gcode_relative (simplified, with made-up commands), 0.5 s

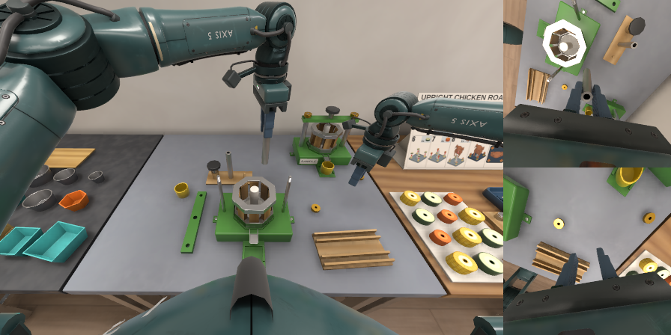R 475 -306 149, 0 0 -100, 70 -72 0, 36. L 511 -38 286, 1 0 -100, 98 20 1, 19. Base. Head 0 43. Camera 112 0 527, 73 0 -68, 0 -100 0

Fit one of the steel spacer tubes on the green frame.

T2 G91 G1 X-74.9 Y-49.6 Z38.4 A-0.3 B0.1 C2.3 S0.1
